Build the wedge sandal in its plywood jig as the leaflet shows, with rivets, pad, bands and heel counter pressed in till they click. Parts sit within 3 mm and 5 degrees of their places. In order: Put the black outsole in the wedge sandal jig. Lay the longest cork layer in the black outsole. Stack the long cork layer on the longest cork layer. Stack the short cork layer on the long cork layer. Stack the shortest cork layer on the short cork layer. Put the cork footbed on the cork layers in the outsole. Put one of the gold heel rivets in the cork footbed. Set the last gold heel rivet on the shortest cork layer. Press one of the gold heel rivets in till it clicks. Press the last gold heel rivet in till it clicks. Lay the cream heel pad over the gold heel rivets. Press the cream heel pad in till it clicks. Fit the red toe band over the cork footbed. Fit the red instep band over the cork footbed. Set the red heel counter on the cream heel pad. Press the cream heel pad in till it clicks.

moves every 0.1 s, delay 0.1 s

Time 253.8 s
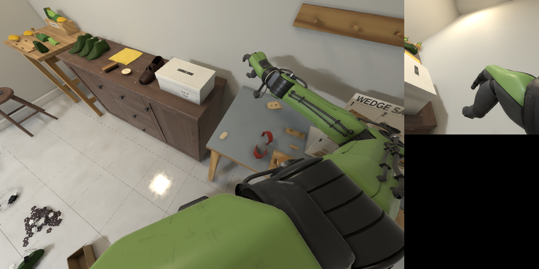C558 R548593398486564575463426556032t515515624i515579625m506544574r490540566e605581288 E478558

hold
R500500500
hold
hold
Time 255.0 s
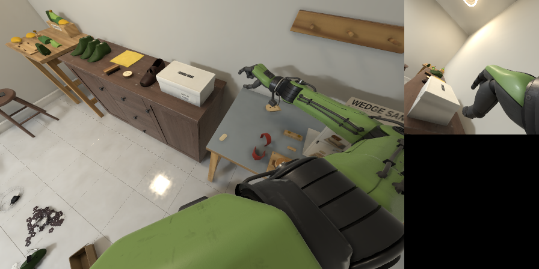C558 R544602387446566552454425548032t515515624i515579625m506544574r490540566e608574286 E478558

R511505460485477507500
R513503458484478507500
R516500458483478506500
R519497457482479505500
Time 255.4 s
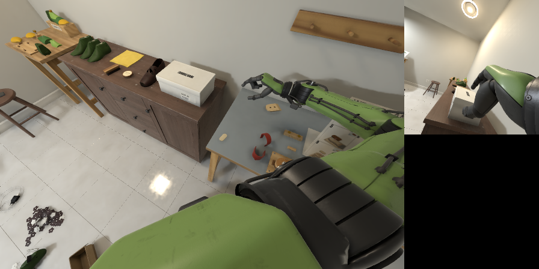C558 R548605369427566517447429547032t515515624i515579625m506544574r490540566e610568286 E478558

R523493457482479504500
R525490457481479503500
R526487457481479503500
R527485460481480502500
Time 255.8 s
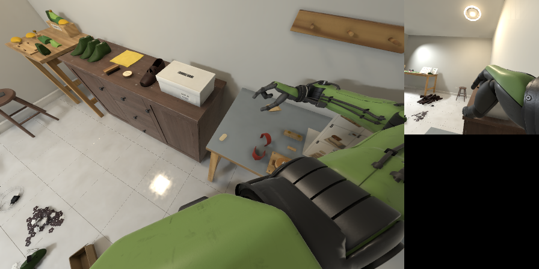C558 R558603350424560477437438547032t515515624i515579625m506544574r490540566e611562287 E478558

R524485467484484501500
R518487476488488500500
R509492486493493500500
hold
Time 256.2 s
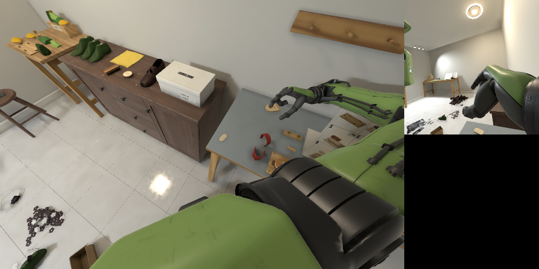C558 R568598335431550447428447544032t515515624i515579625m506544574r490540566e610558289 E478558

R500499499
R500500500500499500500
hold
hold
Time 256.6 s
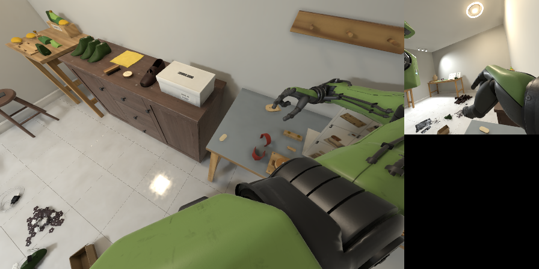C558 R569596333433548444426448544032t515515624i515579625m506544574r490540566e610557289 E478558

hold
hold
R499500500
R498500500
hold
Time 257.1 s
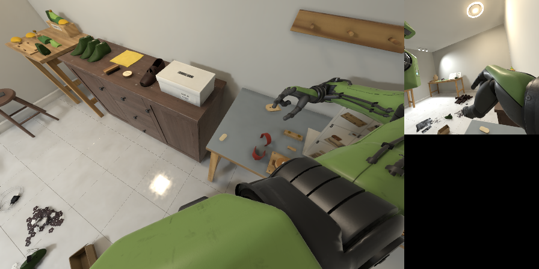C558 R569596333433548444426448543032t515515624i515579625m506544574r490540566e610557289 E478558

hold
hold
B504500500
B516500497
B531500494
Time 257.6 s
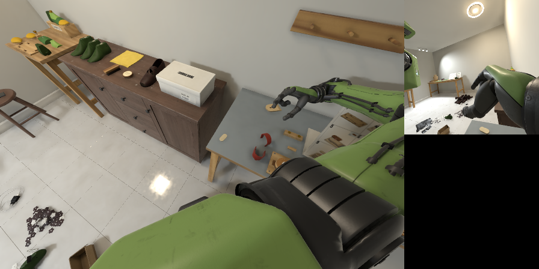C558 R569596334433548444426448543032t515515624i515579625m506544574r490540566e610557290 E478558

B544500491
R498501504 B552500490
B553499489
B547499490
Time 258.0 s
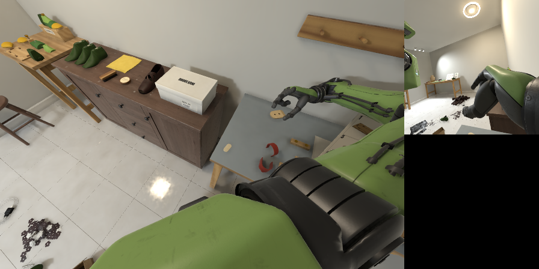C558 R569596333433548444426448543032t515515624i515579625m506544574r490540566e611557286 E478558

B534500494
B519500498
B505500505
B499500520
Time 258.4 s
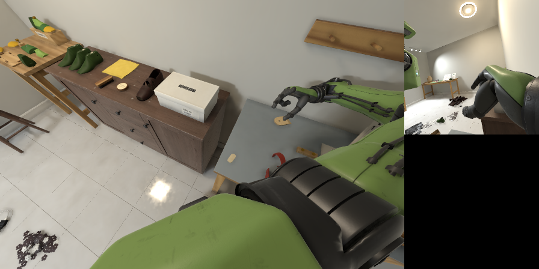C558 R569596333433548443426449543032t515515624i515579625m506544574r490540566e611557288 E478558

B499500538
R498500501 B500500548
B500500546
B500500532
